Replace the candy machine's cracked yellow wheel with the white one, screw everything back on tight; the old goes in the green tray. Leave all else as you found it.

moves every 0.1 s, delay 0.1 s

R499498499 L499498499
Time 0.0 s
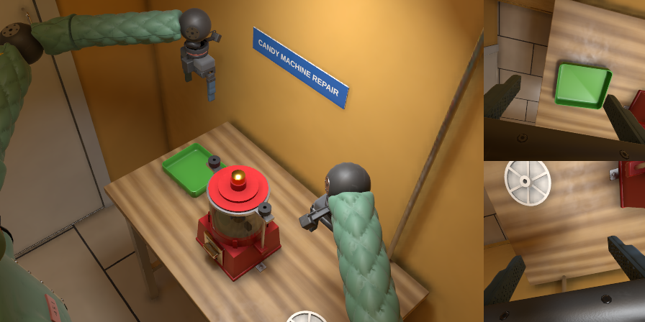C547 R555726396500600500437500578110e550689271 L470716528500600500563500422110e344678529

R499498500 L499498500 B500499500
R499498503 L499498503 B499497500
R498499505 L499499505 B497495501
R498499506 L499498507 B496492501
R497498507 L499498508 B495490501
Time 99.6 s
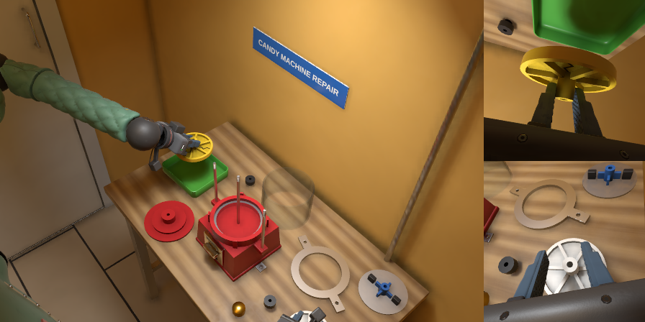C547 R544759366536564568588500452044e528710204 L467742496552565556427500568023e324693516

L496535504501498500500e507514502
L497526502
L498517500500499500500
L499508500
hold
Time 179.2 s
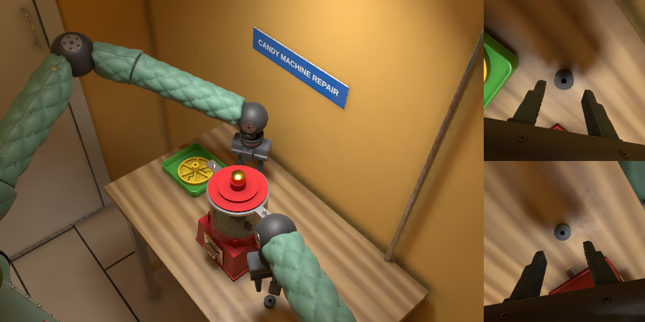C547 R521756385500600500404500474050e551672265 L510763487500600500595500469048e389670505

R500520499500488499500
R499507500
R498500500500499500500
R498498500
hold
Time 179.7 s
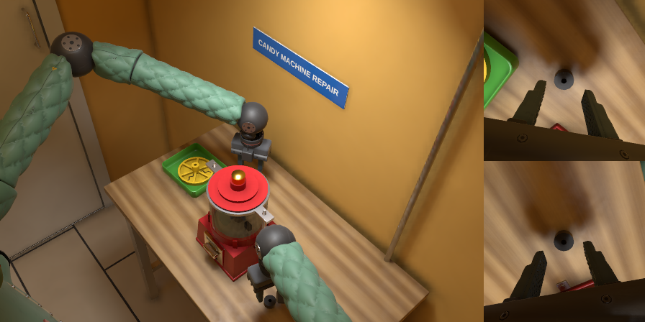C547 R521763384500600500409500459050e552677266 L509763487500600500595500469048e389670505

hold
hold
R499499501
R499499502
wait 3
R499509499 L499509499
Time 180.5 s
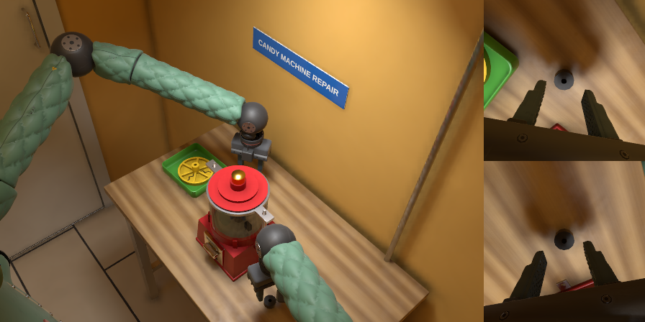C547 R521763385500600500409500459050e552677267 L509763487500600500595500469048e389670505

R499518498 L499518498
R499521499 L499521499
R499518500e504508507 L499518500
R499514500e503506508 L499515500
R499509500501500499500e502506507 L499510500500500500500
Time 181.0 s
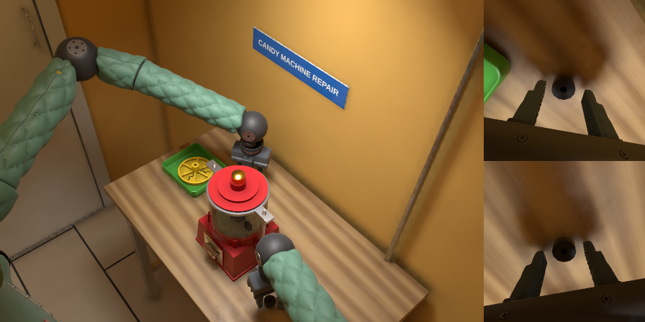C547 R521772385500600500409499459050e554681268 L510772487500600500595500469048e391674506

R499504499 L499504500
hold
R499498500
R499499501500500500468 L499498500500500500470
L499499500
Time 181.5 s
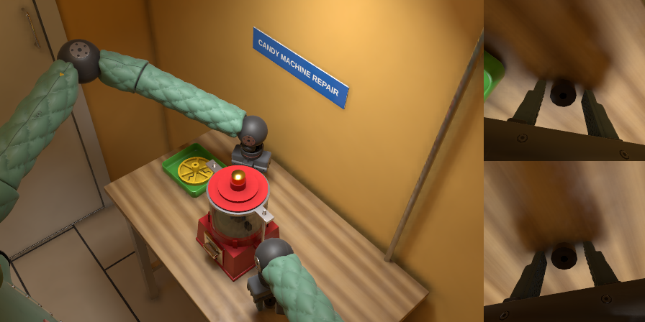C547 R521775384500600501409500459050e554682268 L510775487500600500595500469048e392676506

hold
hold
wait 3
L498499500
L497499501
hold
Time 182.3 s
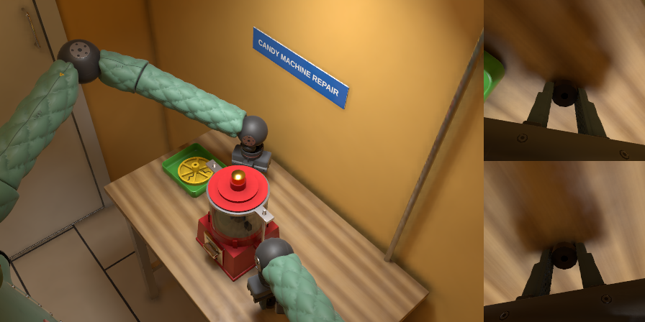C547 R521775385500600500409500459031e554682268 L510775487500600500595500469029e392676506

hold
hold
R499489500500499500500 L499489500
R501480501500497500500 L498477499500499500500e502493497
R511475504500490500500 L495464494500495500500e498485496
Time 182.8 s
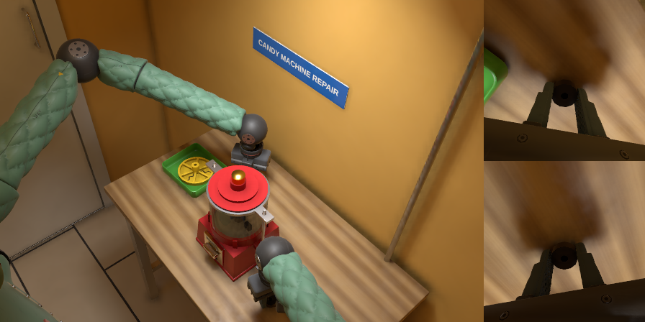C547 R522772385500600501409500458031e554682268 L509772487500600500595501470029e391675506

R521473509500481500500 L491457487500491500500e495481496
R529469514500471500500 L488453483500489500500e492479496
R534465518500464499500 L486453481499487500500e491477495
R533464519500460499500 L485454479499485500500e491477494
R530461521500456499500 L484452478500484500500e491476492
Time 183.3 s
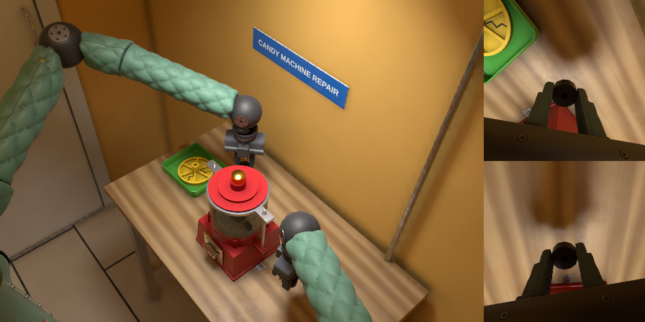C547 R536756392500600501440500420031e553677268 L504749479500600500599500489029e384662504

R523459520500455499500 L484454477500484500500e492478492
R516458520500454499500 L483455477499483501500e491478492
R509456520500453500500 L483454476499483500500e492476490
R501455519500454500500 L483456475500484500500e492477489
R491454518500454499500 L482456475500485500500e492477489
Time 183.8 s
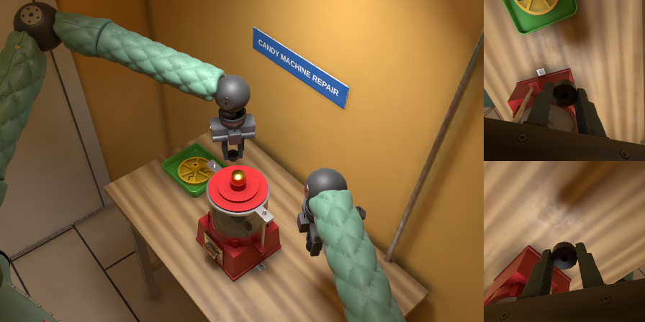C547 R546734403499600500522500402031e552672276 L496724466500600500598500520029e376646499

R480455517500453499500 L481457474500485500500e492478489
R471460514500455500500 L482463476500488500500e494482490
R464464511500457501500 L485472478500491501500e496487492
R460469509500460500500 L488484481499493501500e499492494
R458475507500465500500 L490497485499495500500
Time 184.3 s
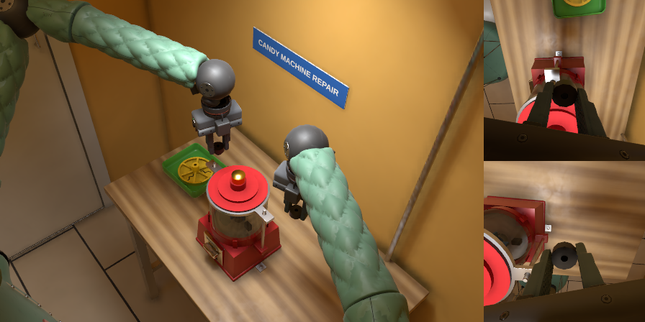C547 R532712410500600500588500453031e551665285 L487705453500600500591500543029e368633493

R462483504500473500500 L493507492500497500500
R467491502500480501500e500498514 L497511497
R480501500500488501500 L499508499
R491508500500495500500
R497506499 L499499499
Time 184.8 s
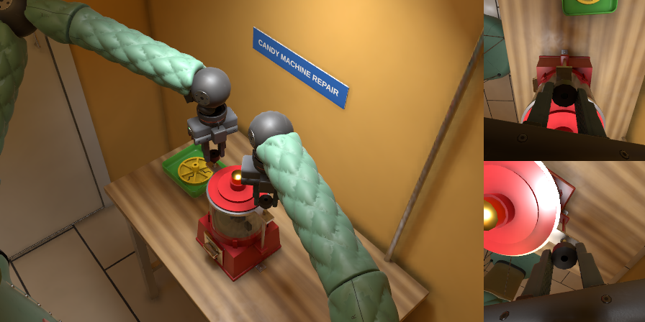C547 R516708412500600500600500491031e550662291 L485709450499600500589501546029e368632492

R499501499
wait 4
R499499499
hold
hold
R499499499 L499499500
R499500499 L499501499
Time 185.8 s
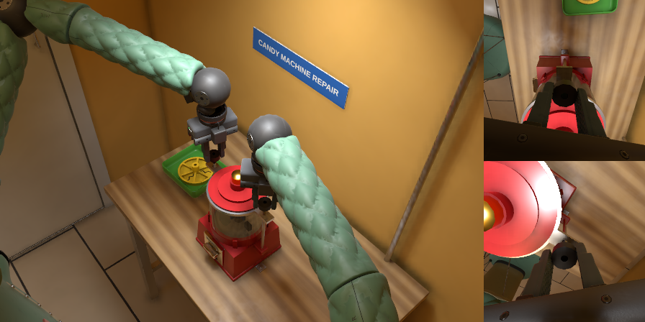C547 R516709412500600500600500491031e550663291 L485709450499600500589501546029e368633492

R499502500 L500502499500499499500
R499503500 L500503499
R499504500 L499503499
R499504499 L499503499
R499503499 L499504499
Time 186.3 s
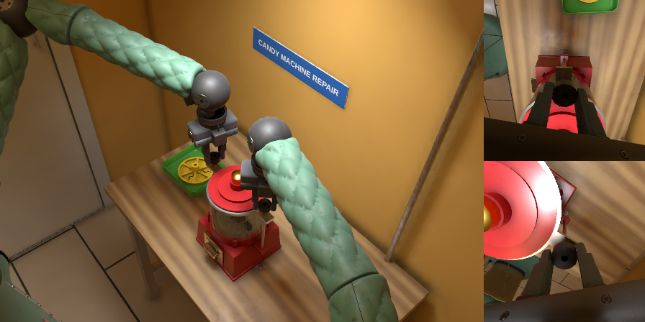C547 R516711412500600500600500491031e551664291 L485711450500600500588500547029e368633493

R499503500 L499504500
R499503500 L499503500
R499501499
L499500500
hold
hold
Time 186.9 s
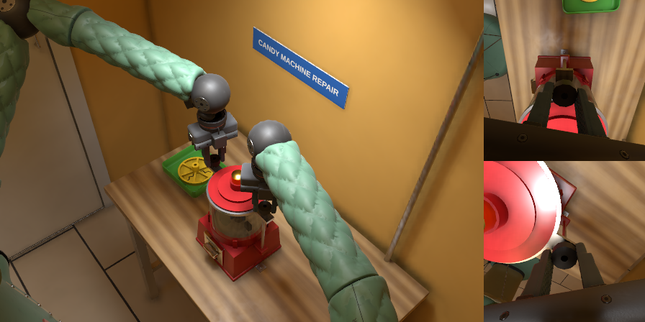C547 R516713412500600500600500491031e551665291 L485713450500600500588500547029e368634493

R499500499500523500500e498495502 L499500500500523500500e507513507
R499500499500547500500 L498500500500547500500
R499501499500556500500e495487501 L498500500500556500500e507527515
R499501499500557500500 L498500500500556500500
R499501499500557500500e494486502 L499500500500555500500e508524512
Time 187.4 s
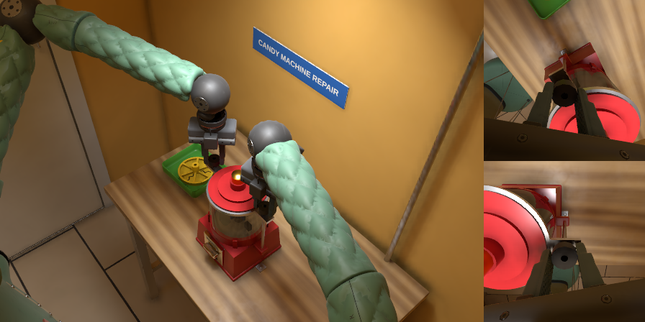C547 R516713412500600500574500432031e549661290 L485713449500600500599500483029e369641497

R499501499500558500500 L499500500500556500500
R499501499500557500500e493485503 L499500501500556500500e508524511
R499501500500556500500 L499500501500555500500
R499501500500556500500e492484504 L499500501500555500500e508521509
R499500499500557500500 L499500501500556500500
